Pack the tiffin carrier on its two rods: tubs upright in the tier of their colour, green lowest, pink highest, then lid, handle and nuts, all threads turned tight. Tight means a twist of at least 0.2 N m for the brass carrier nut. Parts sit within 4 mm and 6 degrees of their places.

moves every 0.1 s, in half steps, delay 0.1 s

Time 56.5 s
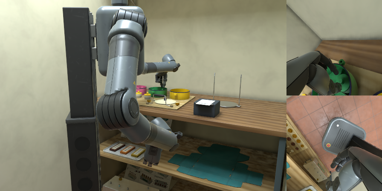C513 R512625507501536593476590465035t517521624i526572625m506573624r485573621e483544402 L534578701500600500545500411010t517472624i525435625m506456574r487460566e478537616

L426484442498508499500
L420494436497508501500
L420500436497508501500
L420502436499508502500e403510451
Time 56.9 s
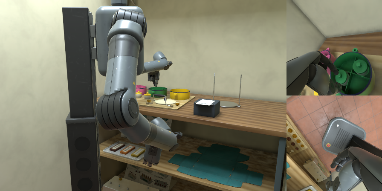C513 R512625507500536593476591465035t517521624i526572625m506573624r485573621e483544402 L517575688501600500540500408010t517472624i525435625m506456574r487460566e457542608

L420502436499508502500e405504448
L418502435497508501500e409500441
L418502435497508501500
L420500436500508500500
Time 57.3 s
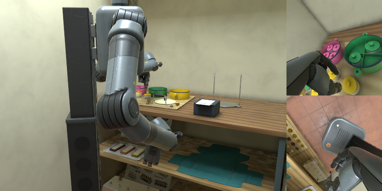C513 R512625507500536593476591465035t517521624i526572625m506573624r485573621e483544402 L499575673500600500534500406010t517472624i525435625m506456574r487460566e437542595

L421500434500508500500
L423502436497508501500
L425508440497508501500e431468420
L430516443500508500500e438464420
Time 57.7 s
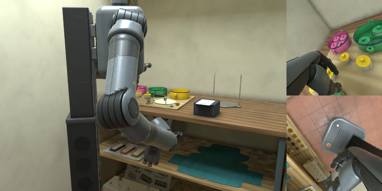C513 R512625507501536593476591465035t517521624i526572625m506573624r485573621e483544402 L482576659500600500527500404010t517472624i525435625m506456574r487460566e420538576

L455532462
L481544482498502499500
L495532497
hold
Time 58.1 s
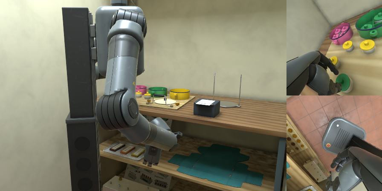C513 R512625507501536593476591465035t517521624i526572625m506573624r485573621e483544401 L476583654500600500525500403010t517472624i525435625m506456574r487460566e416536567

L500502500
hold
hold
hold
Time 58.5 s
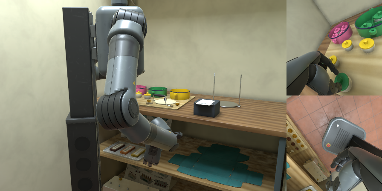C513 R512625507501536593476591465035t517521624i526572625m506573624r485573621e483544402 L476583654500600500525500403010t517472624i525435625m506456574r487460566e416536567

L501500503
hold
L499500502
hold
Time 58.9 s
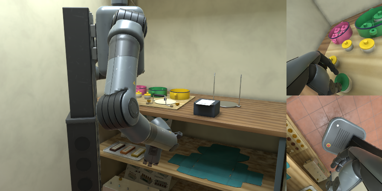C513 R512625507501536593476591465035t517521624i526572625m506573624r485573621e483544402 L476583654500600500525500403010t517472624i525435625m506456574r487460566e416536567

hold
hold
L502514501t500494500i500506500
L502526501502500501500
L502518501i500507500
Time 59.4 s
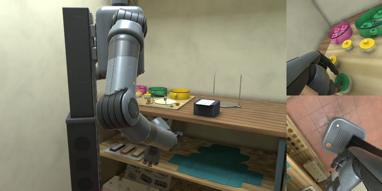C513 R512625507501536593476591465035t517521624i526572625m506573624r485573621e483544402 L476585655500600500525500403006t517469624i525438625m506456574r487460566e417536567

L500504500t500495500i499507500
Lt500499500i499507500
L500498500t500496499i499505498
L500476500499502502500t501492497i499508496m500500498r500499498
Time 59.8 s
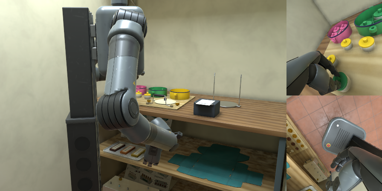C513 R512625507501536593476591465035t517521624i526572625m506573624r485573621e483544402 L476586655500600501525501403002t517468624i524443627m506456574r487460566e417537567

L502448501499504502500t502486496i499510495m500500497r500500497
L509422508500508500500t502488496m500500497e504500512
L518414520500512500500m500500497r500500497e511504527
L539444546498520499500m500500497r500500497
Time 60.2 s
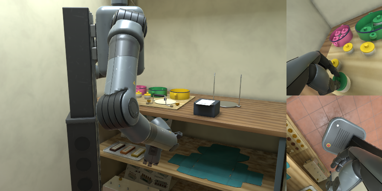C513 R512625507501536593476591465035t517521624i526572625m506573624r485573621e483544402 L477574656500600500521501402000t515466623i524443625m506456571r487460563e417536570

L558480571500530500500t503490497m500500497r500500497
L568498582500534500500
L570500582500532500500m500500497r500500497
L570500579501532498500e540488580
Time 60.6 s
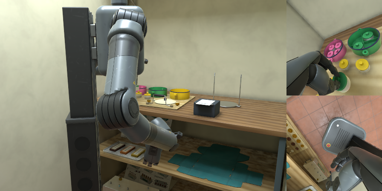C513 R512625507501536593476591465035t517521624i526572625m506573624r485573621e483544402 L490569671499600499499499400000t515466623i524443625m506456568r487460560e425536589

L570500579501532498500e542484577
L569502580503534499500m500500497r500499499e549482574
L568502582503534499500
L569504580501532498500
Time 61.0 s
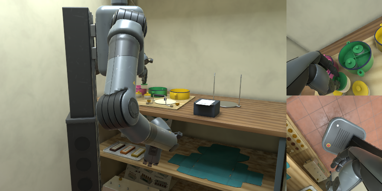C513 R512625507501536593476591465035t517521624i526572625m506573624r485573621e483544402 L505569689499600500474499403000t516466623i524443625m506456565r487459558e435532606

L568504578501532498500t504490497m500499499r500499499
L563502571501530498500
L556500564503526499500
L539500546503518499500
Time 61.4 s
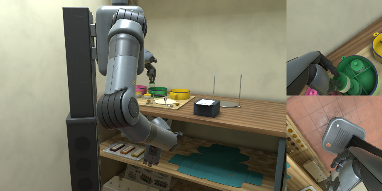C513 R512625507501536593476591465035t517521624i526572625m506573624r485573621e483544402 L520569705499600499452499412001t516466623i524443625m506455563r487458557e450526618

L523500527501512498500
L508500513
hold
hold
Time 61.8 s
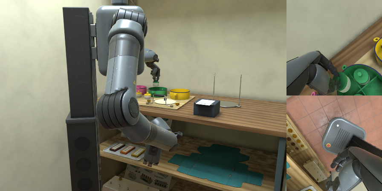C513 R512625507501536593476591465035t517521624i526572625m506573624r485573621e483544402 L524569711500600500446499416001t516466623i524443625m506455563r487458557e454525621

hold
L501522498
L501546498
L499558497
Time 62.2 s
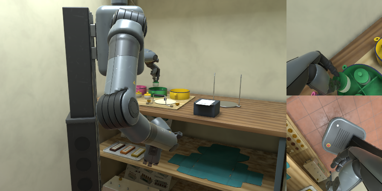C513 R512625507501536593476591465035t517521624i526572625m506573624r485573621e483544402 L524574711500600500446500416001t516466623i524443625m506455563r487458557e455526620

L499558497
L501546498
L501530498
L501514498
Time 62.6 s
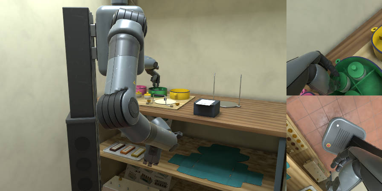C513 R512625507501536593476591465035t517521624i526572625m506573624r485573621e483544402 L524585711500600500446500416001t516466623i524443625m506455563r487458557e457530618

hold
hold
L498500499t502492498i499508497r500499500
Lt501497499i500503499
L500498500t500501500i500499500r500501500
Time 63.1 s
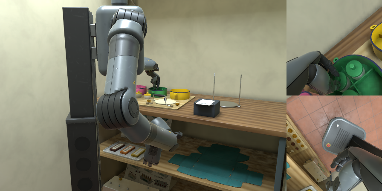C513 R512625507501536593476591465035t517521624i526572625m506573624r485573621e483544402 L524585710500600500446500416001t516466623i524442625m506455563r486458557e457530618

Lt500501500i500499500r500501500
Lt500502500i500498500
Lt500502500i500498500
Lt501505500i501494500m500501502r500500502
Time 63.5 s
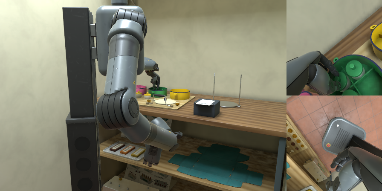C513 R512625507501536593476591465035t517521624i526572625m506573624r485573621e483544402 L524585710500600500446500416005t516469624i525440625m506455563r487458557e457530618

Lm500501505r500501505
Lt500502500m500500506r500502506
Li500499500m500500506r500501506
L500496500m500500506r500500505
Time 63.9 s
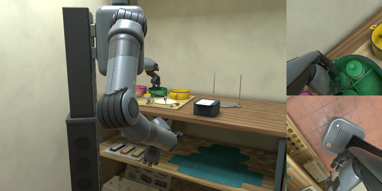C513 R512625507501536593476591465035t517521624i526572625m506573624r485573621e483544402 L524585710500600500446500416011t517472624i525435625m506456568r487460562e457530618

L497472501m500501505
L488448497500498500500r500500502
L456454482500490500500m500500502
L422472469500482500500e421498471
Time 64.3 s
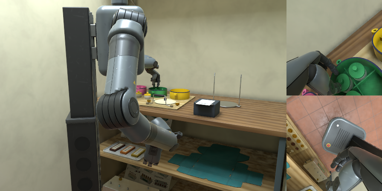C513 R512625507501536593476591465035t517521624i526572625m506573624r485573621e483544402 L522578710500600500447500415010t516472624i525435625m506457574r487460566e452528617

L401488464500478500500
L395496463500476500500
L395502463497476501500
L398504462497476501500
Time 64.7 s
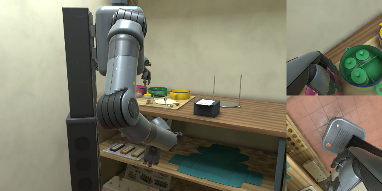C513 R512625507501536593476591465035t517521624i526572625m506573624r485573621e483544402 L498575701500600501464501407010t516472624i525435625m506456575r487460566e434530606

L398504462500476500500
L397502464500476500500
L397502464499476502500
L398502462499476502500
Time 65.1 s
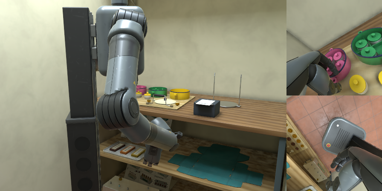C513 R512625507501536593476591465035t517521624i526572625m506573624r485573621e483544402 L478575694500600501480501402010t516472624i525435625m506456575r487460566e422531592

L399506463500476500500e457494435
L407512466498478499500
L436532476497484501500
L469546489499492502500
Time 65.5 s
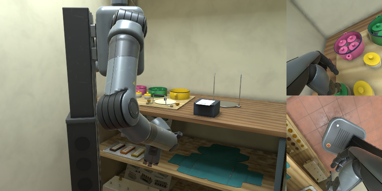C513 R512625507501536593476591465035t517521624i526572625m506573624r485573621e483544401 L457577686500600501497501400010t516472624i525435625m506456575r487460566e415531579

L492534497
L500512500
L500502500500500500500
hold
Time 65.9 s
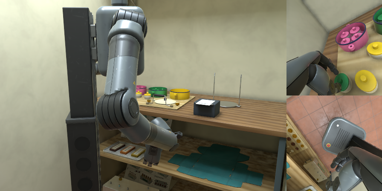C513 R512625507501536593476590465035t517521624i526572625m506573624r485573621e483544401 L455583685500600500499500400010t516472624i525435625m506456575r487460566e416532578

Lt501497500i500505499
L500512500t500495500i499507499
L501522503
L502516501t500496500i500504500
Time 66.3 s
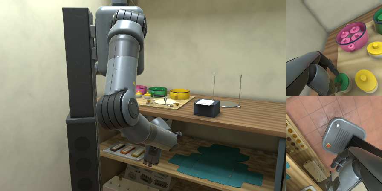C513 R512625507501536593476591465035t517521624i526572625m506573624r485573621e483544401 L455585685500600500499500400004t517469624i525440625m506456575r487460566e417533578

L500502500t501500500i499504500
Lt501498500i500501500
L500496500t501494498i500504498m500500498r500500499
L500474500t501490497i500507497m500500497r500500497
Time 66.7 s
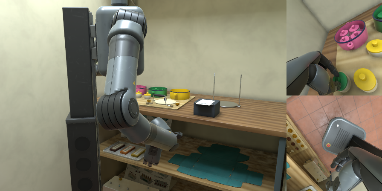C513 R512625507501536593476591465035t517521624i526572625m506573624r485573621e483544401 L455586685500600500499500400002t517468624i524442625m506456575r487460566e417533578

L502444501t501490497i499509497
L515422503500506500500t501491497i499510496m500500497r500500497e500494507
L532418502500510500500m500500497r500500497e506498516
L564446505500516500500m500500497r500500497
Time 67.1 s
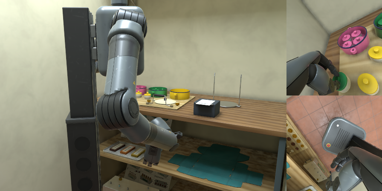C513 R512625507501536593476591465035t517521624i526572625m506573624r485573621e483544402 L457573685500600501496501400000t516466623i524443624m506456571r487460563e416531580

L593480510500520500500i499509497m500500497r500500497
L606498511500522500500
L607500510500522500500t503490498m500500497r500499497
L608498508500522500500
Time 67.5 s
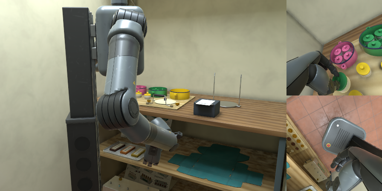C513 R512625507501536593476591465035t517521624i526572625m506573624r485573621e483544402 L480569688500600500479500402000t515466623i524443624m506456567r487460559e422533590

L608498508500522500500t503491498m500500497
L605500509500522500500r500499499e542498552
L605500509501522498500e545494552
L605500509501524498500m500499499r500499499
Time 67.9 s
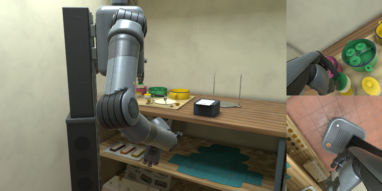C513 R512625507501536593476591465035t517521624i526572625m506573624r485573621e483544402 L501569689499600500465500406000t516466623i524443625m506456565r487458557e432533602

L603498509501522498500
L596498507500520500500
L585498507500518500500
L560498504501514498500
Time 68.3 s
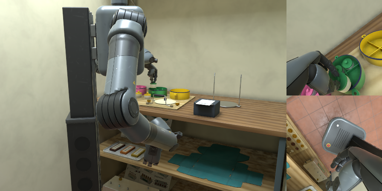C513 R512625507501536593476591465035t517521624i526572625m506573624r485573621e483544402 L523569692499600500450500413000t516466623i524443625m506455564r486458556e445532612

L532498502501508498500
L512498501
L503498499
hold
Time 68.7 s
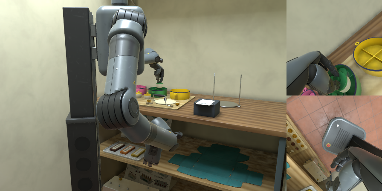C513 R512625507501536593476591465035t517521624i526572625m506573624r485573621e483544402 L530569692500600500446500416001t516466623i524443625m506455564r486458556e448532614

hold
hold
L500524500
L501548498
L501560498
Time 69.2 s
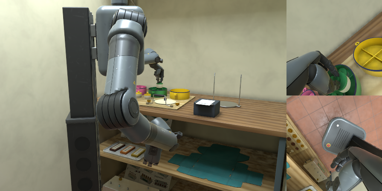C513 R512625507501536593476591465035t517521624i526572625m506573624r485573621e483544402 L530572692500600500446500416001t516466623i524443625m506455564r486458556e448533613

L503560499
L501550498
L499532497
L498514499
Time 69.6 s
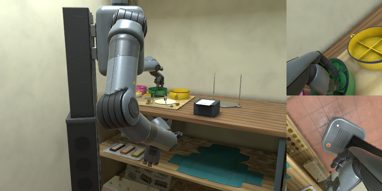C513 R512625507501536593476591465035t517521624i526572625m506573624r485573621e483544402 L530585692500600500446500416001t516466623i524443625m506455564r486458556e450537610

L501504498
hold
hold
Lt503493498i500508497
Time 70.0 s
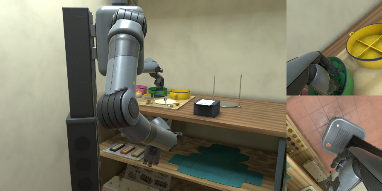C513 R512625507501536593476591465035t517521624i526572625m506573624r485573621e483544402 L530585692500600501446501416001t516466623i524443625m506455564r486458556e450537610

Lt501498499i500503499
L500498500t500501500i500499500
Lt500501500i500498500
Lt500501500i500498500
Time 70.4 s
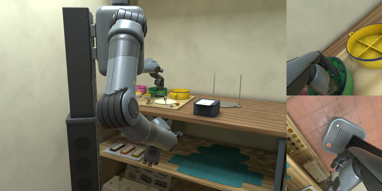C513 R512625507501536593476591465035t517521624i526572625m506573624r485573621e483544402 L530585692500600501446500416003t516467623i525441625m506455564r486458556e450537610

Lt500502500i500498500
Lt500504500i500496500m500500502r500501502
Lt501504500m500501505r500501505
Li500497500m500502507r500501505
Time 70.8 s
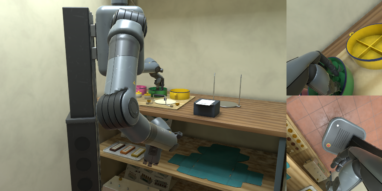C513 R512625507501536593476591465035t517521624i526572625m506573624r485573621e483544402 L530585692500600501446500416008t516471623i525437625m506455566r487459559e450537610

Lt501501500i500498500m500501507r500501506
L500496500m500500506r500501505
L498478499r500501504
L495460497
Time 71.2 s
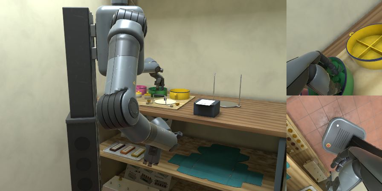C513 R512625507501536593476591465035t517521624i526572625m506573624r485573621e483544402 L530584692500600500446500416010t517472623i525435625m506457573r487460565e450536611

L474456485m500500501r500500501e465484498
L451462472500498500500
L435478461498496499500
L428496453498496499500
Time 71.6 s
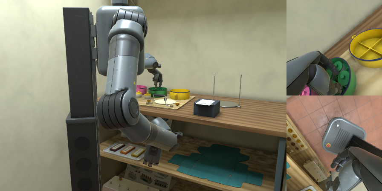C513 R512625507501536593476591465035t517521624i526572625m506573624r485573621e483544402 L523576688500600501447501415010t517472623i525435625m506456575r487460566e439534607

L428510453497496501500
L436520459499496502500
L459532475
L482538488
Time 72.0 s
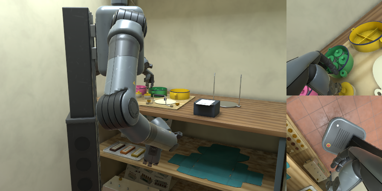C513 R512625507500536593476591465035t517521624i526572625m506573624r485573621e483544402 L508578678500600501449501414010t517472623i525435625m506456575r487460566e429535596

L495528497
hold
hold
hold
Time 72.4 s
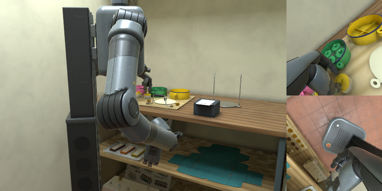C513 R512625507501536593476591465035t517521624i526572625m506573624r485573621e483544402 L507583677500600500449500414010t517472623i525435625m506456575r487460566e429536595

hold
hold
L503514499498500499500t500495500i499504500
L503526499
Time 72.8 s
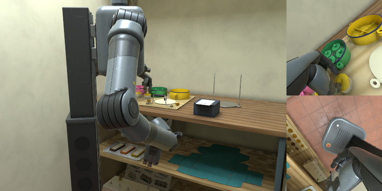C513 R512625507501536593476591465035t517521624i526572625m506573624r485573621e483544402 L507583677500600500449500414010t517472623i525435625m506456575r487460566e429536595

Li500504500
Lt500496500i499505500
Lt500496500
L500494500t500498500i499505500
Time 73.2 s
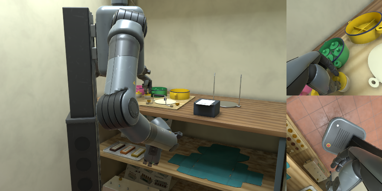C513 R512625507501536593476591465035t517521624i526572625m506573624r485573621e483544402 L507586677500600499449500414002t517467624i525441625m506456575r487460566e429537594

L500470500t501497499i500503499
L502442501t501493498i499507497m500500498r500500498
L514422505t501489497i499509496m500500497r500500497
L535418509m500500497e512476539
